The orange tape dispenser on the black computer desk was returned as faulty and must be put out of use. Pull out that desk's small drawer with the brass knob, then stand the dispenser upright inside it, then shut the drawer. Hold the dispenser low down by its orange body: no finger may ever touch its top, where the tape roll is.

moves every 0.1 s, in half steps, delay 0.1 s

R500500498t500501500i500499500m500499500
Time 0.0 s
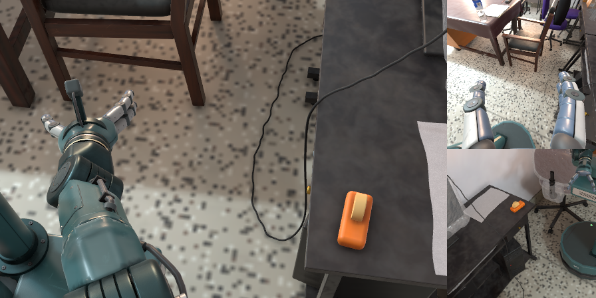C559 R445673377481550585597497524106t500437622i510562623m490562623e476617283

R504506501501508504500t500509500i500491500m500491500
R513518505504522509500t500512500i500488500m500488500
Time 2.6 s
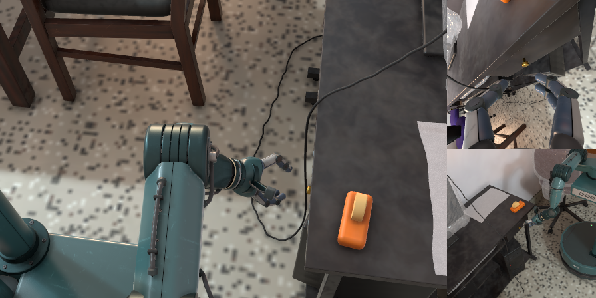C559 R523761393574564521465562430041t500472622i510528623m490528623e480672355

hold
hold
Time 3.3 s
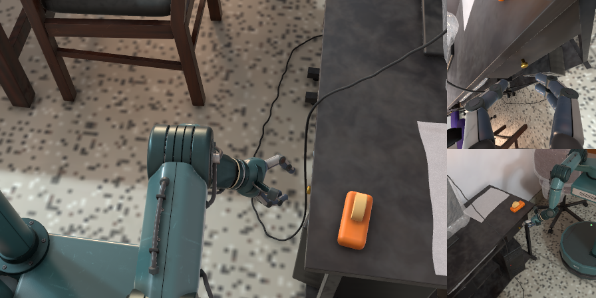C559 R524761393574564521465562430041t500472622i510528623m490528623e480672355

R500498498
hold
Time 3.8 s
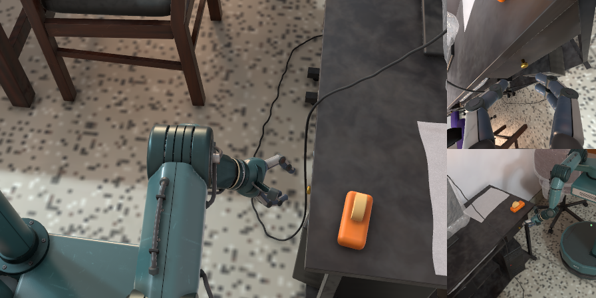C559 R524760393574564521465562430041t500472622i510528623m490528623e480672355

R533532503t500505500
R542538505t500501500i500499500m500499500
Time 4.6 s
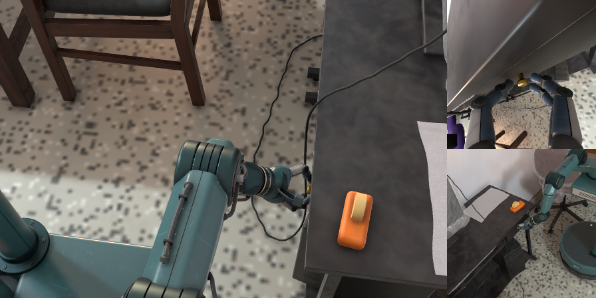C559 R537773396574564521465562430023t500482622i510519623m490519623e489686356

Rt500504501i500495500m500495500
Ri500494500m500494500
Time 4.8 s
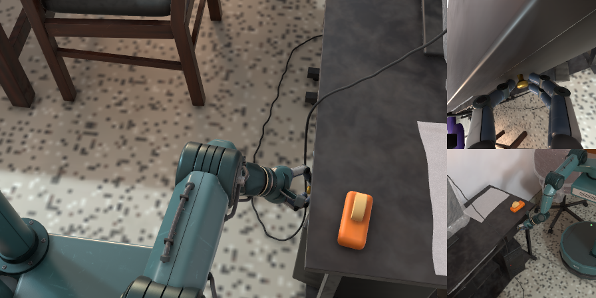C559 R537774396574564521466562430017t500485622i510516623m490516623e489687356

Rt500504500i500495500m500495500
Rt500505500i500495500m500495500
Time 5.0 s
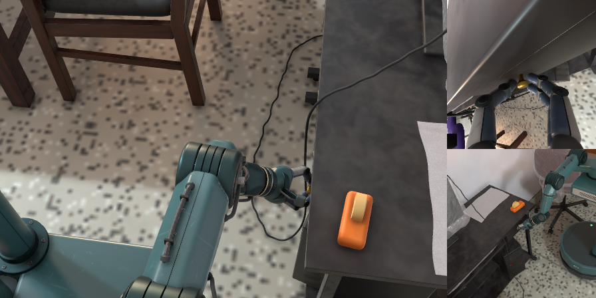C559 R537774396574564521466562430013t500487622i510514623m490514623e489687356

Rt500501500i500494500m500494500
Rm500495500
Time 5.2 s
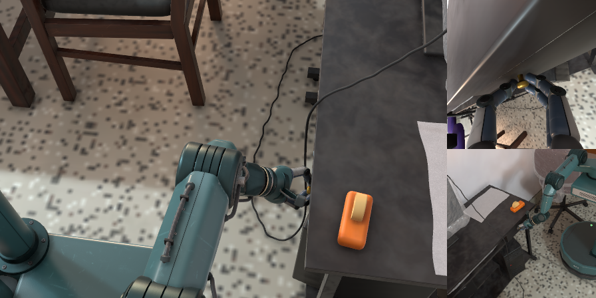C559 R537774396574564521465562430009t500488623i510512624m490511623e489687356

Ri500493499m500494499
Ri500492499m500500499
Rt500503499i500496499m500498499
Rt500515494i500489495m500490496
Rt500525487i500481490m500481491
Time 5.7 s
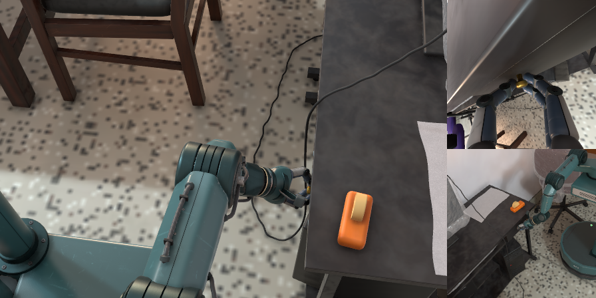C559 R537774396574565521465562430008t500486623i510510625m490508623e489687356

Rt500529482i500476486m500478488
Rm500481489
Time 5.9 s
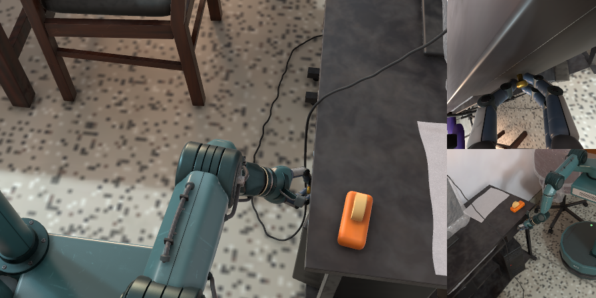C559 R537774396573565521465562430003t500489622i510509623m490504622e489687356

R495496497i500476487m500485491
R487496499m500487493
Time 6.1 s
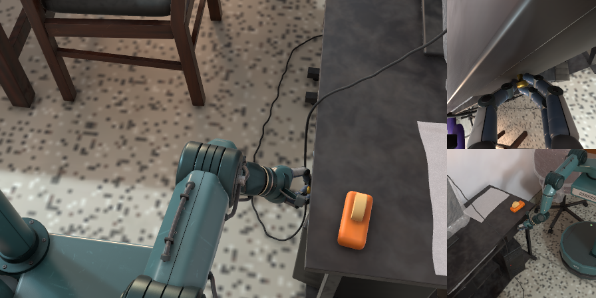C559 R537774396573565521465562430000t500490622i510509623m490501621e489687356

R469496501500498500500
R449496503
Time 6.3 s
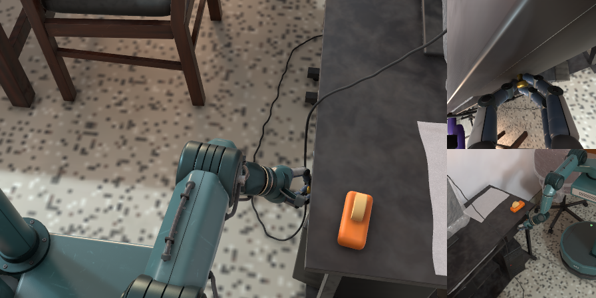C559 R537774396574565520464562430000t500490622i510508623m490501621e489687357

R432496507500498500500
R420496508500496502500
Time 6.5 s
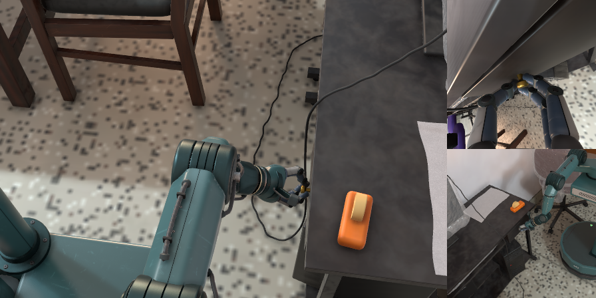C559 R533774397573565521464562430000t500490622i510508623m490501621e486686358

R410496510
R408496511
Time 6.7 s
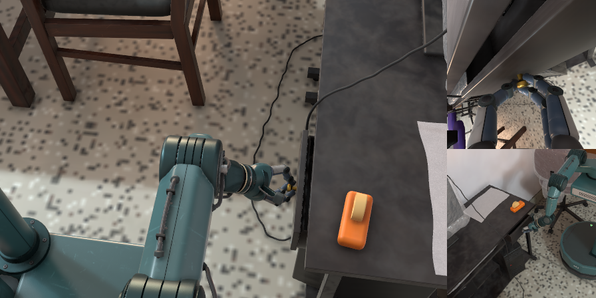C559 R525774398573565521465562430000t500490622i510508623m490501621e481685359

R406496511502496502500
R408496511
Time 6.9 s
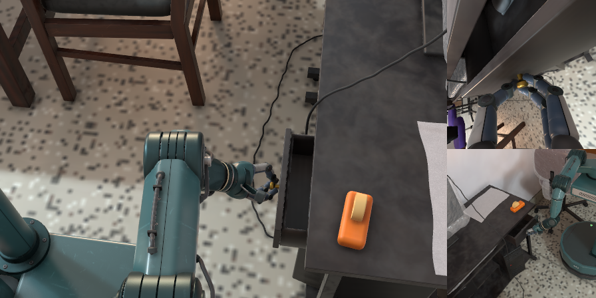C559 R513774400572566522465562430000t500490622i510508623m490501621e471684362

R408496511500496502500
R406496511500496502500
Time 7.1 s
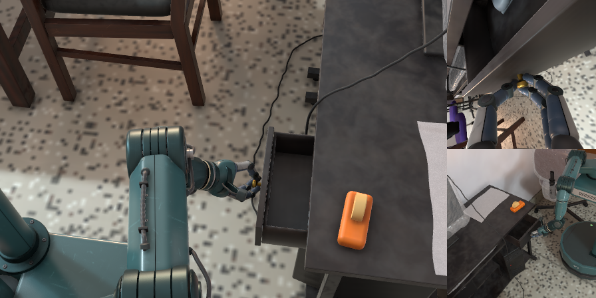C559 R504774401571566523465563430000t500490622i510508623m490501621e465683364

R412496510
R422496508500496502500
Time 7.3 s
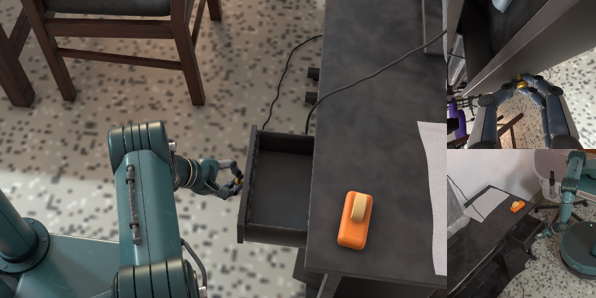C559 R497774402571567524465562430000t500490622i510508623m490501621e462683364

R438496506
R451496503t500527482m500488493
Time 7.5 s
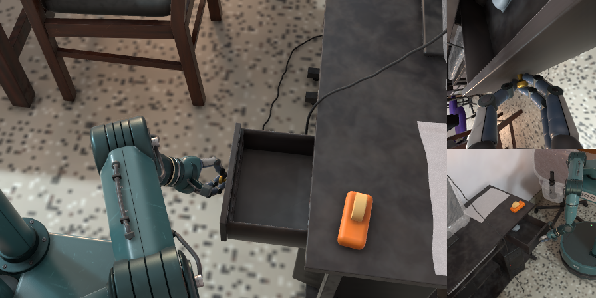C559 R489774403570567524465562430000t500490622i510508623m490501621e456683365

R469496501
R483496498
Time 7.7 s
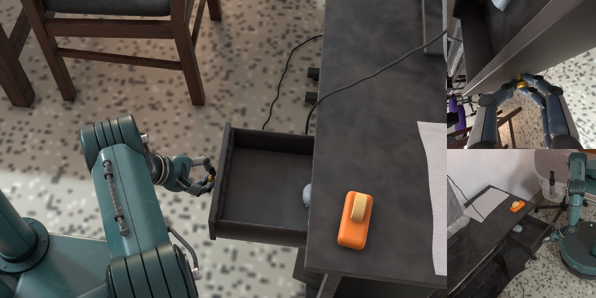C559 R484774404570567524465562430000t500490622i510508623m490501621e452683366

hold
hold
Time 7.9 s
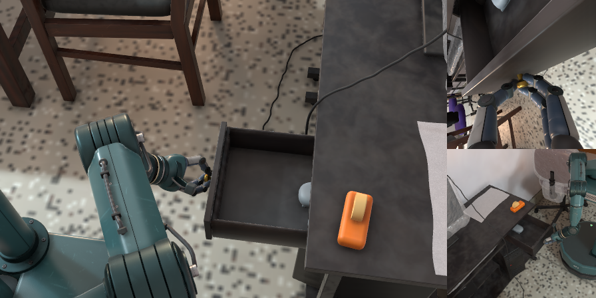C559 R483774404570567524465562430000t500490622i510508623m490501621e451683366

Rt500526483i500477488m500489494
Rt500514493i500489495m500495497
Rt500499500i500500501m500501500
Rt500498500i500502500m500501500
Rt500498500i500503500m500503500
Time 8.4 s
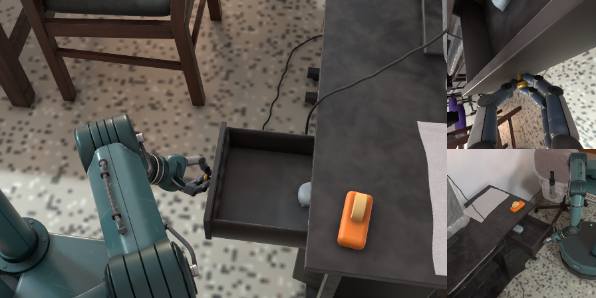C559 R483774404570567525465562430002t500489622i510509623m490502622e451683366

Rt500497500i500503499m500504500
Rt500492499i500508499m500515500
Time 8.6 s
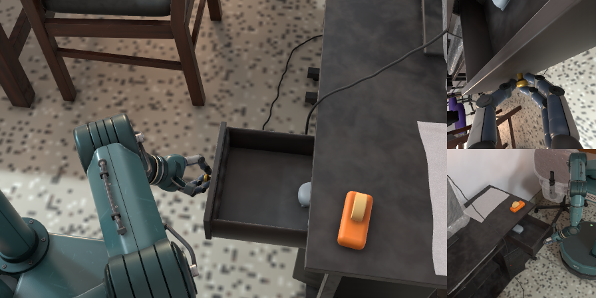C559 R482774404570567525465562430007t500486623i510512624m490503622e451683366

Rt500490499i500510499m500519501
Rt500494500m500520501
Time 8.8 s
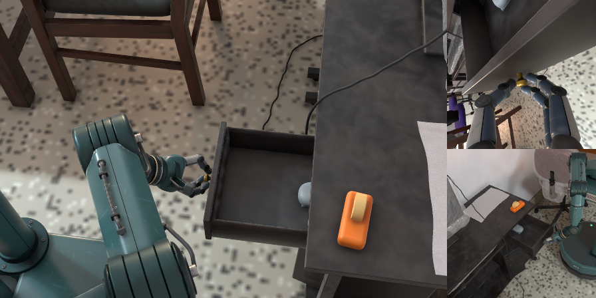C559 R482773404570567525465562430017t500482622i510516623m490510622e451683366

Rt500499500i500503500m500508501
Rm500501500
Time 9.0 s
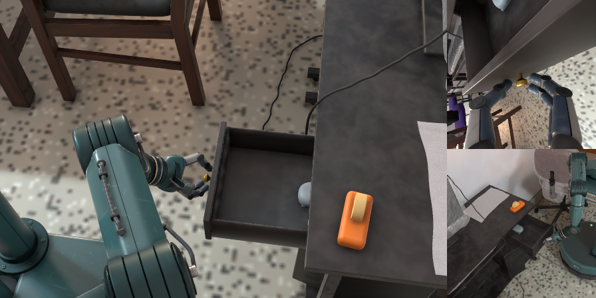C559 R482773404570567525465562430028t500478622i510520623m490520623e451683366

hold
Rt500498500i500502500m500500501
R487488495t500493500i500507500m500506500
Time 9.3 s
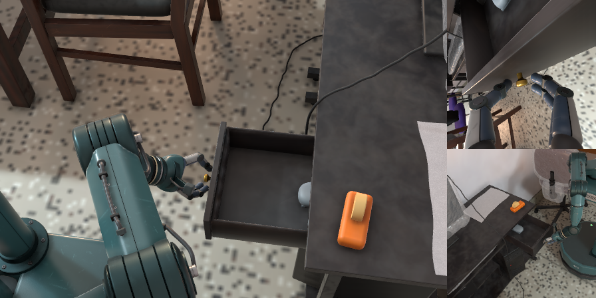C559 R482773404570567525465562430028t500479622i510521623m490521623e451683366

R466470487t500496500i500504500m500503500
R465446471t500492500i500508500m500508500
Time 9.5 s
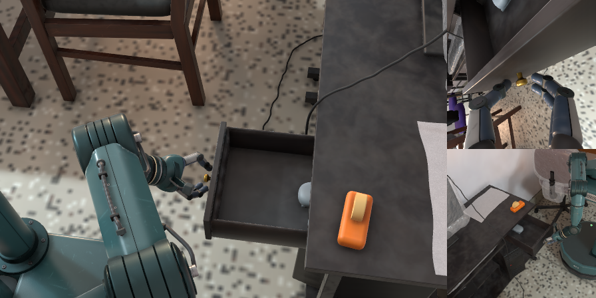C559 R481773404570567525465562430032t500476622i510523623m490523623e450682366

R479422452t500493500
R501410442502496500500t500492500i500508500m500509500
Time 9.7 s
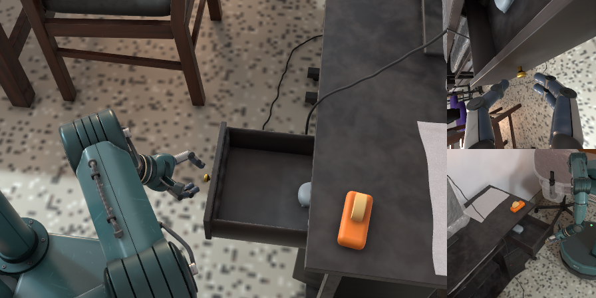C559 R477767401569567525466562430039t500473622i510526623m490526623e447677364

R523406448503488497500t500491500i500509500m500509500
R545416463503478493500i500508500
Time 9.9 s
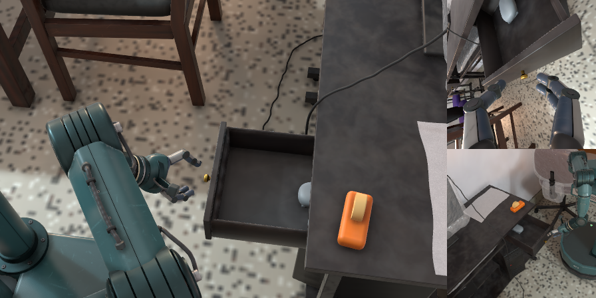C559 R476758395569567527467563430048t500468622i510530623m490531623e447666359

R560432482504470489500t500488500i500513500m500512500
R567444495506468488500m500510500
